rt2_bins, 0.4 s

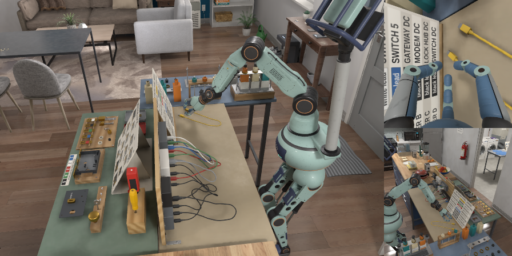R 555 -339 930, 55 -48 -68, -51 45 -73, 27, tips 0 -21 146, 18 11 146, -18 11 147. Base. Camera 701 1352 1965, -8 -82 -57, -99 11 -2

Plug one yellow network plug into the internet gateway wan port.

0 136 114 109 130 127 127 207 128 128 128 128 128 128 128 128 128 128 128 128
